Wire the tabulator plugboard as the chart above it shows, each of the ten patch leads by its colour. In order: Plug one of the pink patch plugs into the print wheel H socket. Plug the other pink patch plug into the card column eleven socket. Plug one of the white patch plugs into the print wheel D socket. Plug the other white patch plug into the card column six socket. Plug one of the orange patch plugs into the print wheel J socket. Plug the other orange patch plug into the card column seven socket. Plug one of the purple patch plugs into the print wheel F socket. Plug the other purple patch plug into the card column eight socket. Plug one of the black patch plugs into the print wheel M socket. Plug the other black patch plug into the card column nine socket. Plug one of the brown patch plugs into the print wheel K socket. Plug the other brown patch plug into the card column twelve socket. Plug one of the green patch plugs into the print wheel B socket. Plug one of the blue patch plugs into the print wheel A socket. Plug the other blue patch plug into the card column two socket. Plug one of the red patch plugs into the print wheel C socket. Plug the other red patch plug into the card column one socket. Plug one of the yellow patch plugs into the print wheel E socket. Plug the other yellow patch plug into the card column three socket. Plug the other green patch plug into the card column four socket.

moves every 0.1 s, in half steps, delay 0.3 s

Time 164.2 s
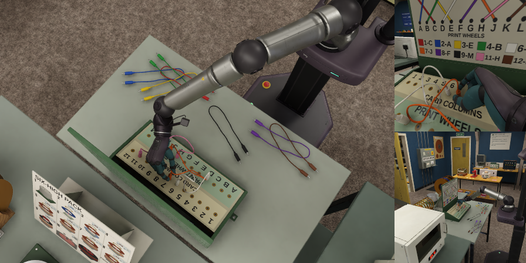C571 R475812319533571438444462427008t517531624i516563625m507545562r490543557l478541551e538735390

Rm499500504r500500504l501498504
Rt499499501m500501503r500500503l501498503
Rm500500502r500500502l501499503
Rm500500503r500500502
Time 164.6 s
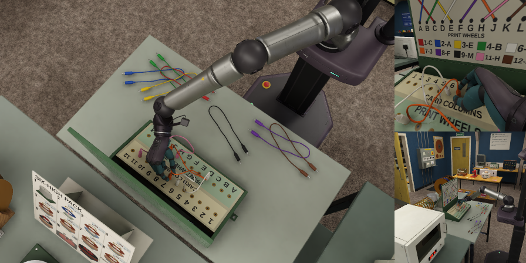C571 R475812319533571438444462427009t516530624i515565625m506544571r490541562l478540556e538735390

Rr500500502
R499494506l500500501
R496488516m500500501r500499501
R502476533499502504500r500499501
R515466554499504510500l500501501e501434520
R535462571495510524500
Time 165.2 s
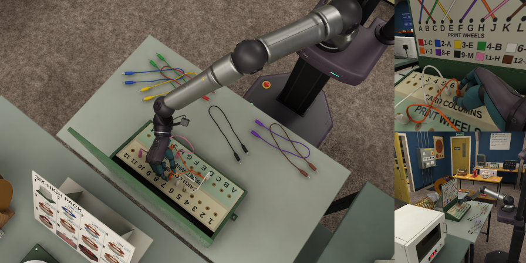C571 R475812319533571438444462427010t515529625i515565625m506544574r490541565l479538559e538734391

R558466576493518539500
R579476575493526555500
R594488569497532564500
R602498564507536568500e544420490
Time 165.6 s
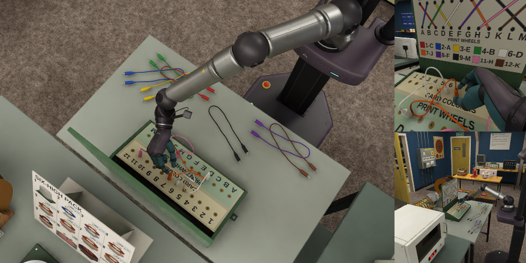C571 R477807328525572435445456429010t515529625i515565625m506544574r490540566l478539560e539720394

R607504561515538567500e548438470
R609508557526540564500e555454453
R609514557534540561500e559468439
R612518555543542554500
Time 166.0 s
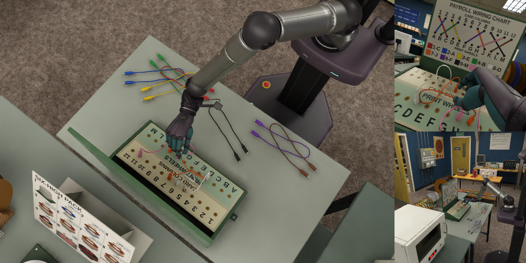C571 R490805339487573433452437440010t515529625i515565625m506544574r490540566l478539560e545705394

R614522554552540549500
R616524554559540540500
R618528554564538533500
R620532552568536523500
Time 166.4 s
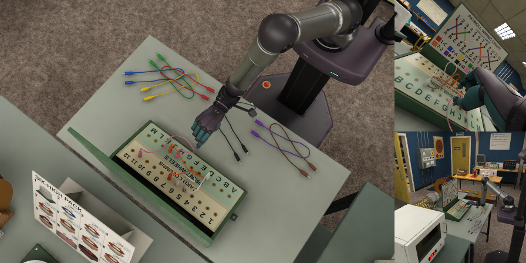C571 R506807348449573455459433437010t515529625i515565625m506544574r490540566l478539560e556701384

R622536553569534515500
R626542553570530505500
R628550556569528495500
R628558556564524488500
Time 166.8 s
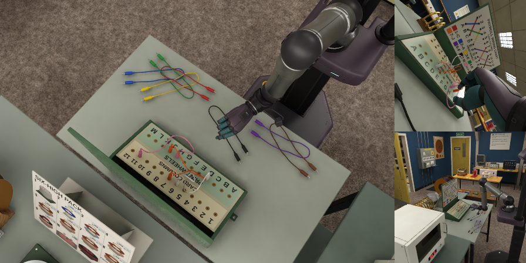C571 R524811358431572494456450425010t515529625i515565625m506544574r490540566l478539560e571700371

R624566553557520483500e554526459
R613570547545514482500
R592570539530510486500
R565562529517506490500
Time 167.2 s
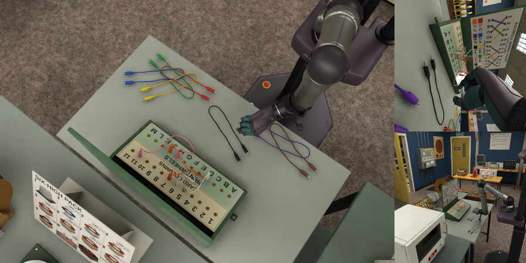C571 R545819368433568531443481420010t515529625i515565625m506544574r490540566l478539560e584702362

R540550519
R521534511
hold
R502508502
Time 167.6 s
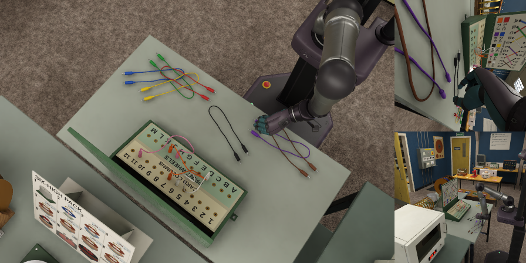C571 R560830375440566546438499421010t515529625i515565625m506544574r490540566l478539560e587711356

hold
hold
hold
hold
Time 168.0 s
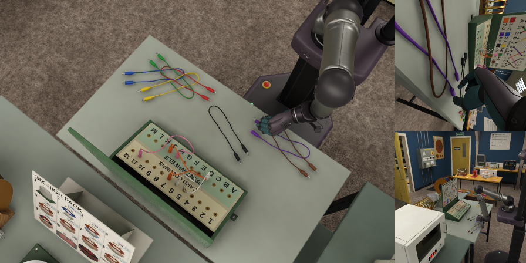C571 R561833375441566546438500421010t515529625i515565625m506544574r490540566l478539560e588714355

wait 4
R497510504500498500500
R497520504
R497524504
R500520502
R499512504
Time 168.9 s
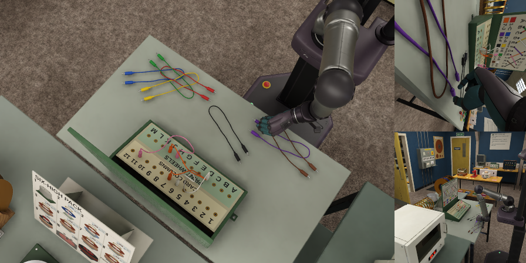C571 R561834375441566546438500421010t515529625i515565625m506544574r490540566l478539560e587715354

R500506502
hold
Rt501506500i501495500
hold
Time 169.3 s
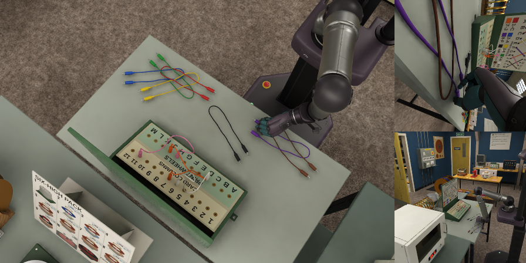C571 R561837375441566546439500421010t514529625i515565625m506544574r490540566l478539560e587718353

Rt501507500i501495500
Rt501506500i501493500
Rt501506499i501493499
Ri501492499
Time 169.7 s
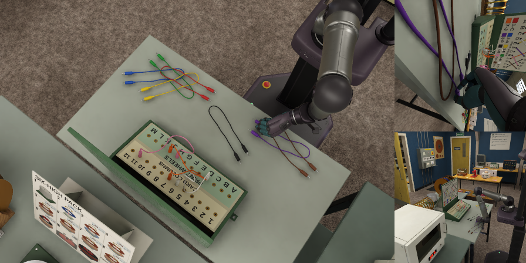C571 R561837375440566546439500421004t515534625i515563626m506544574r490540566l478539560e588718353

Rt501508497i502490497m500500499r500500499l501500499
Rt502514495i503483494m500500497r500500497l501500497
Rt502520492i504478491
Rt502519493m500500497r500500497l501500497
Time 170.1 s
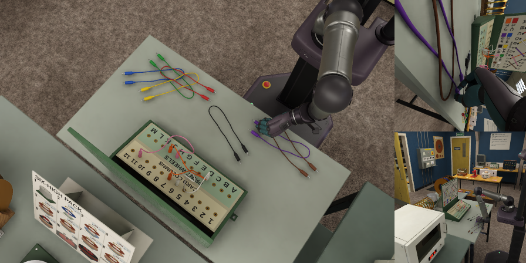C571 R561837375440566546439499421000t515537625i515561627m506544574r490540566l479539560e588718353

Rm500500497r500500497l501500498
Rm500500497l500500498
Rm500500497r500500497l500500498
hold
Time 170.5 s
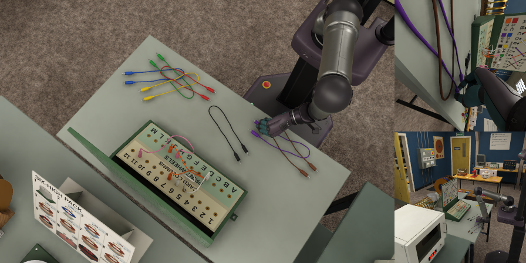C571 R561837375440566546439499421000t515538624i515560626m506544570r490540562l479539556e588718353

Rm500500497r500501497l500501498
R501496504
R501482504m500500497r500501498l500501498
R504458501500502500500
R508426497500502500500t501514495i502485495m500500497r500501498l500501498
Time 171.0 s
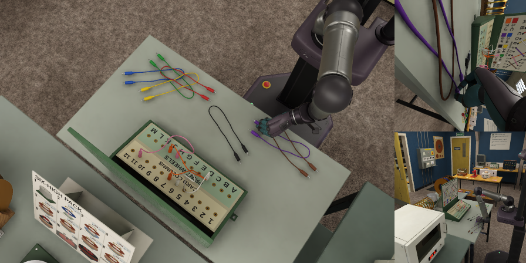C571 R561837375440566546439499421000t515538624i516559626m507544566r490541558l479540553e588718353

R520396489t501509497i502490497m500501498
R535372477r499501499
R551358465496502499500r499502500e538348590
R564354456492506499500t501511497i502488496e543352603
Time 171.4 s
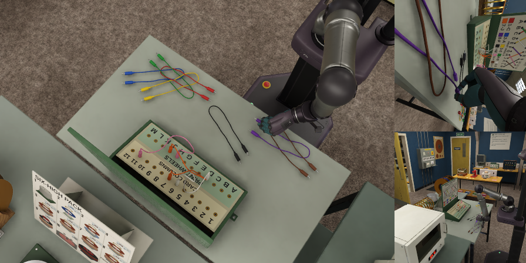C571 R562827374441566546438500421000t515537624i515560626m507545563r490541556l478541551e589707357

R571354451488512498500t501513496i502487495r500501500e545366613
R575356450482516498500t501515495i502485494
R575356450476520497500t502517494i502484494
R571352455470524496500t502519493i502482493
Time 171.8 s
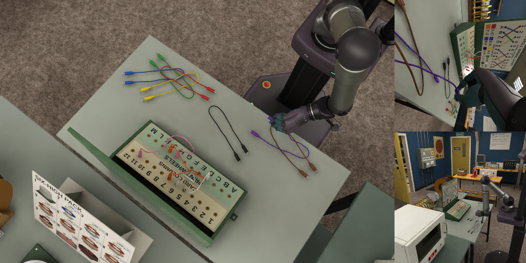C571 R572804367442568545436497423001t515537625i516559626m507545563r490543556l478542551e596682373

R560348462464528495500t502520492i503481493
R546342470460532497500
R535340479456536496500
R524336483454538498500t502519493i504480492
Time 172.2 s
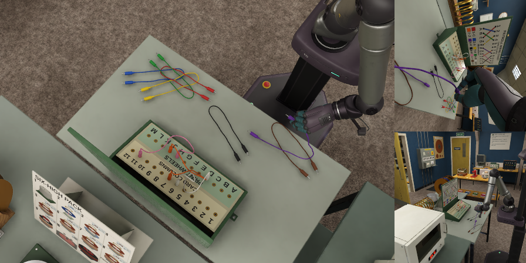C571 R584780358449576541427487433000t515537625i516559626m507545563r490543556l478542551e603666394

R520336489452540498500
R515336494450540497500
R510338499448542499500
R506340503446544499500
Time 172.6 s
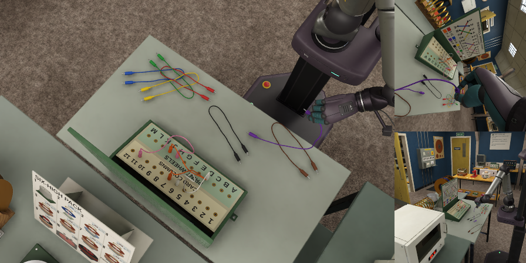C571 R589754354458586529415473455000t515538624i518559626m507545563r490543556l478542551e609658417

R503342506443544500500
R501342508443546500500t505519493
R501342510443546502500
R499344510443546502500
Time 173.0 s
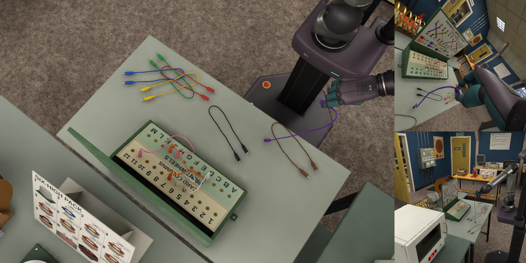C571 R591728353464592511407465487000t513538624i519559626m507545563r490543556l478542551e614657433

R499344510441546504500
R496346512441546504500t507519493
R484356516439548506500
R463370523436550508500
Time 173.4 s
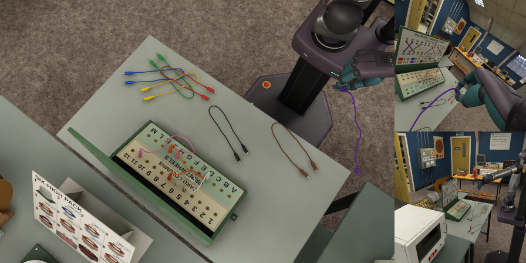C571 R591702353463592490409466523000t513538624i519559626m507545563r490543556l478542551e616657441

R431402533436552508500
R399442543438550508500t508519493
R372482549444546509500
R358514553448542509500
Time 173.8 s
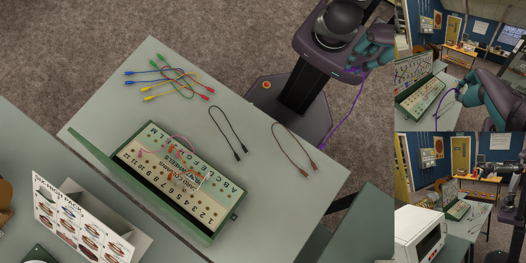C571 R586680355454583470421477557000t514538624i519559626m507545563r490543556l478542551e618657443

R351534555452538510500
R349546556457534508500
R349550556460530509500
R347552556465528507500
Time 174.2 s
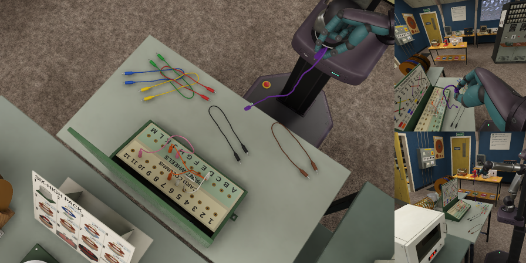C571 R564679363441570460440495580000t518537625i519559626m507545563r490543556l478542551e622659449

R347554554471524506500
R345554554477520505500
R343554554483514504500t501519493
R343552554490508503500
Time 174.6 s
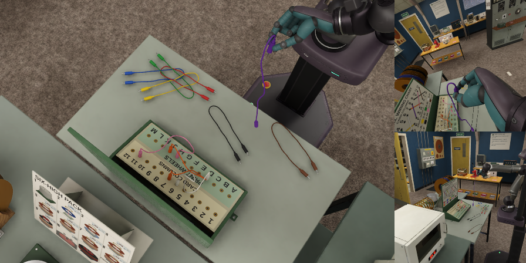C571 R539687372431558457454511588000t520538625i519559626m507545563r490543556l478542551e625659450

R343554554494504501500
R345554554
R354568549
R367588541
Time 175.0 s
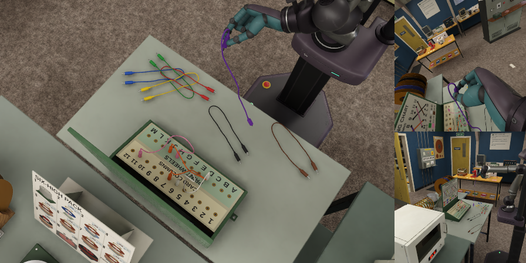C571 R513695380427553457460517590000t519537625i519559626m507545563r490543556l478542551e622658443

R398618525
R436644508
R472660486
R498666467
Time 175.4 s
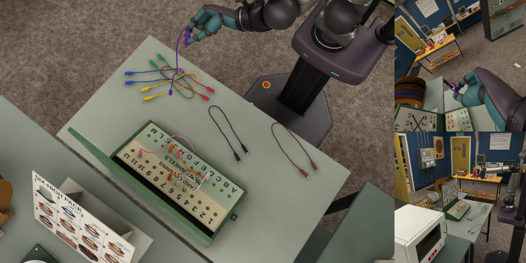C571 R491708387427553457460518590000t519538625i519559626m507545563r490543556l478542551e613657431

R513662445t500519493
R522654428t499514495i499485494r500500499
R528646415t499509497i498490496
R531640407
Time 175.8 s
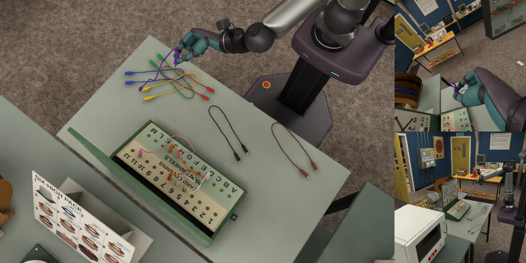C571 R487734383427553457460517590000t519538625i519559626m507545563r490543556l478542551e602658420

R533636404i501490497
R533634402e438566389
R532632399
R531632401
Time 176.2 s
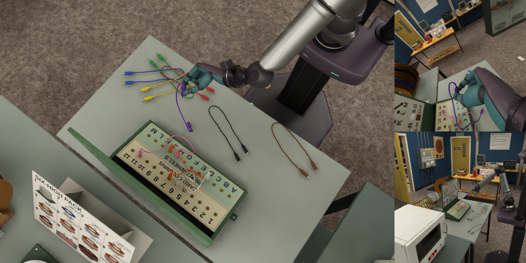C571 R492758368427553457460517590000t518537625i516559626m507545563r490543556l478542551e591665403

R529634401t499509497
R527636403
R520638412
R510638423
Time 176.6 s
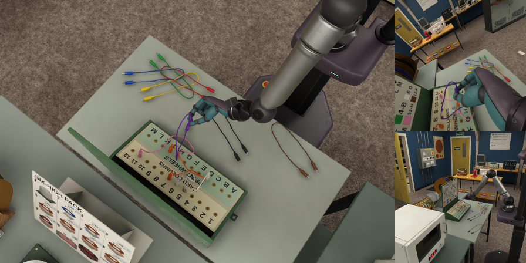C571 R497780351427553457460517590000t518537625i515560626m507545563r490543556l478542551e582678385

R504614444t498510497i502489497
R500572468t498512496i502487496
Rt499514495i503485495
Rt500509497i502489497
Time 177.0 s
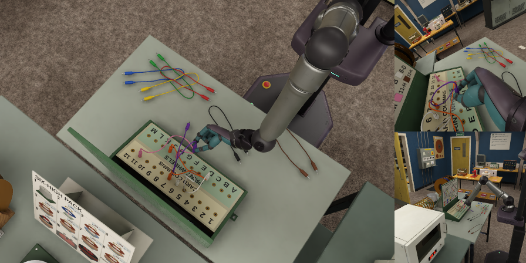C571 R499802337427553457460517590000t517537625i516560626m507545563r490543556l478542551e577697369

Rt500509497
hold
R498504502
R495526493
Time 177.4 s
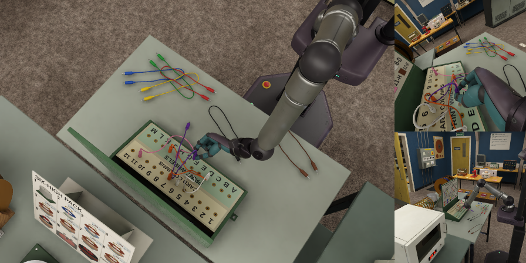C571 R499806335427553457459517590001t516537625i516559626m507545563r490543556l478542551e576700367

R490548485
R490554485
R492544487
hold
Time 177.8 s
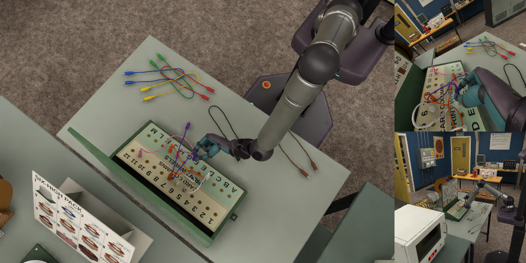C571 R498810334427553457459517590001t516537625i516559626m507545563r490543556l478542551e575703366

R498510500
R500502502
hold
hold
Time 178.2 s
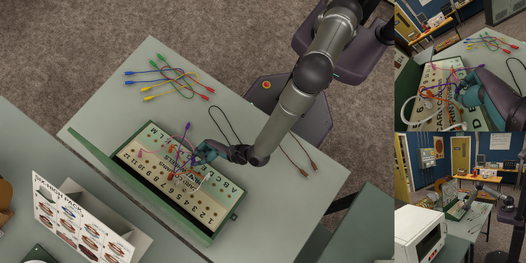C571 R497815332427553457459517590001t516537625i516559626m507545563r490543556l478542551e573709363

R502502502
R504506501
R502508500
R500508498
R500510500
R498510500
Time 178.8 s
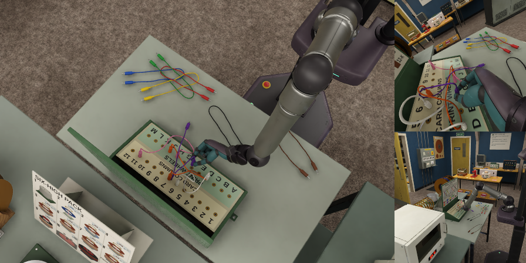C571 R497816332427553457459517590001t516537625i516559626m507545563r490543556l478542551e573710363

R498512500
R498510498
hold
hold
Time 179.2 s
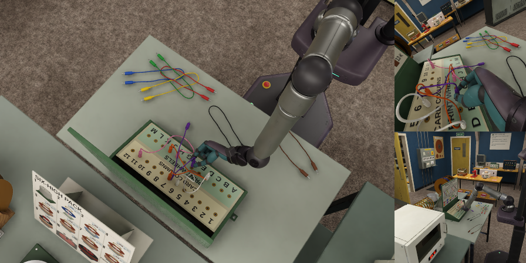C571 R497818332427553457459517590001t516537625i516559626m507545563r490543556l478542551e573711362

Rt500511497i502488496
Rt500513496i502486495
R498502502t500515495i502484494
Rt500517494i502482493
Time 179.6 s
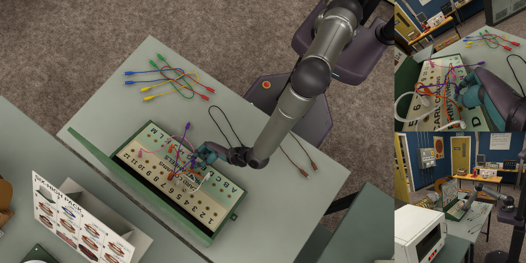C571 R497819331427553457459517590001t516537625i516559626m507545563r490543556l478542551e573712362

Rt501523491i504477490
R498504500t501524490
R498508498502500500500
R499512496504502503500i504477490
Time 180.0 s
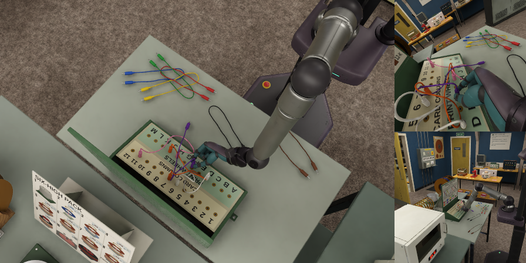C571 R497819331427553457459517590000t516537625i516558626m507545563r490543556l478542551e573712362

R501516496508502503500
R499516494510504503500
R501514496
R498512498506502501500
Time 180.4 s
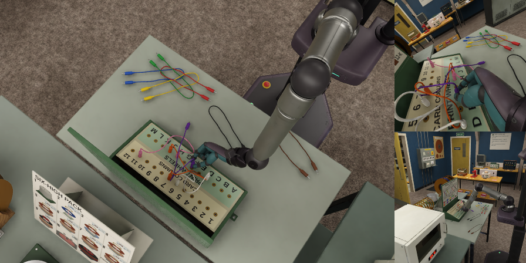C571 R497820331426553458460516590000t516537624i518558626m507545563r490543556l478542551e573714361

hold
hold
hold
R496514501502500500500
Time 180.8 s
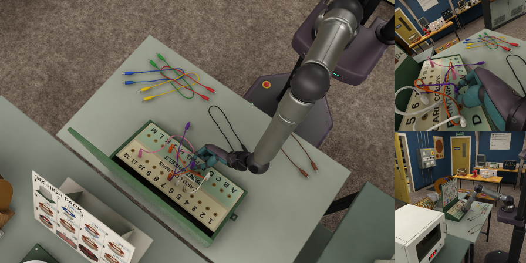C571 R497821330425553461461511591000t517538624i520559626m507545563r490543556l478542551e573717360

R496518499504502501500
R496522499506502501500t501522491i500476489
R494522497506502501500
hold
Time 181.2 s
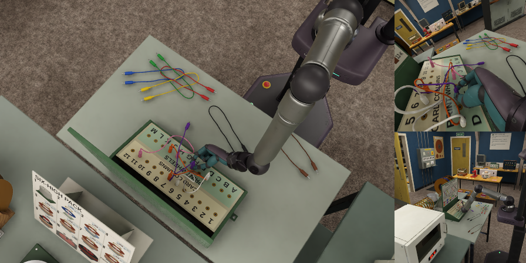C571 R497821330424553462461510592000t517538624i520559626m507545563r490543556l478542551e573718360

hold
R496512497502500498500
hold
hold
